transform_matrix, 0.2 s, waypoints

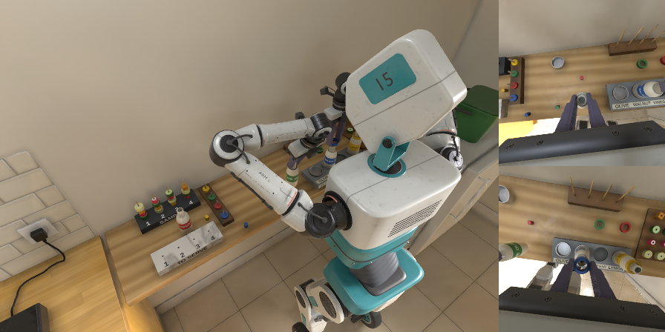R 394 -106 143, 0 0 -100, 11 -99 0, 39. L 359 109 143, 37 6 -93, 15 -99 0, 22. Base. Camera -282 566 921, 65 -28 -71, -43 -90 -4
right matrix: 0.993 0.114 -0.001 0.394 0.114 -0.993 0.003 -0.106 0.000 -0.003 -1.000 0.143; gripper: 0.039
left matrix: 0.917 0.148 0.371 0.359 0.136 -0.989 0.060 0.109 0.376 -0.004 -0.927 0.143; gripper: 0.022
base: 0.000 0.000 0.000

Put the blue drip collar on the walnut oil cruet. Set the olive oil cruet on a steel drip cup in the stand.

right matrix: 0.993 0.114 -0.001 0.394 0.114 -0.993 0.004 -0.106 0.000 -0.004 -1.000 0.144; gripper: 0.000
left matrix: 0.921 0.122 0.371 0.354 0.115 -0.993 0.041 0.090 0.373 0.005 -0.928 0.140; gripper: 0.000
